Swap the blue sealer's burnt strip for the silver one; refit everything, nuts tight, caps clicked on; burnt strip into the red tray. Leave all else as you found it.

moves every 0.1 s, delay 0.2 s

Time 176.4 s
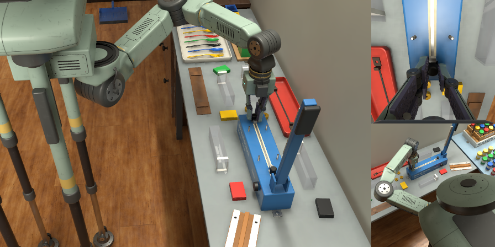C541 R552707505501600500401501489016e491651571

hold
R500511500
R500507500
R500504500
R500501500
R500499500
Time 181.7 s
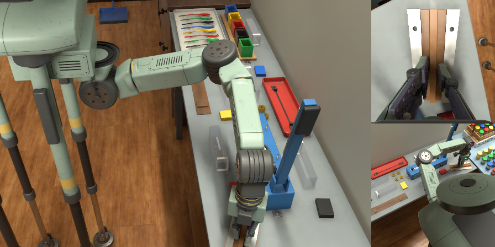C541 R536723407500600500403500526016e524655497

hold
R500501500500500500497
hold
hold
hold
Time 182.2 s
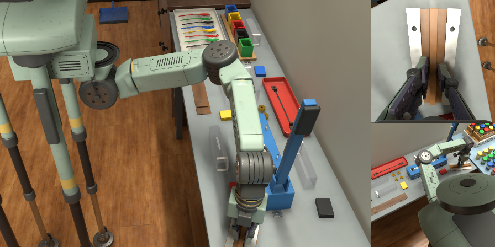C541 R536724407500600500403500526016e524655496

R500501500
hold
R500501500
hold
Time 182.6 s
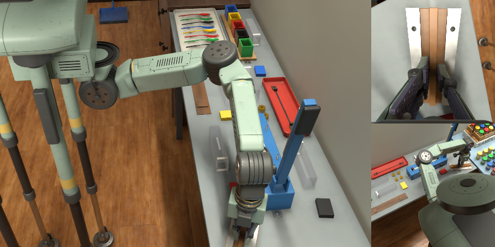C541 R536725407500600500403500526013e524655496

hold
R500500500500500500487
hold
hold
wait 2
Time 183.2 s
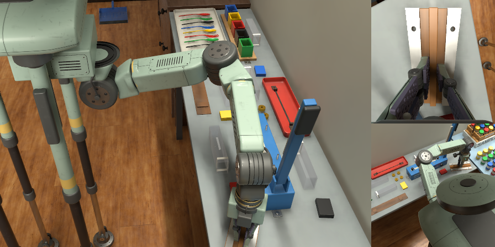C541 R536725407500600500403500526012e524655496

hold
hold
hold
R500498500
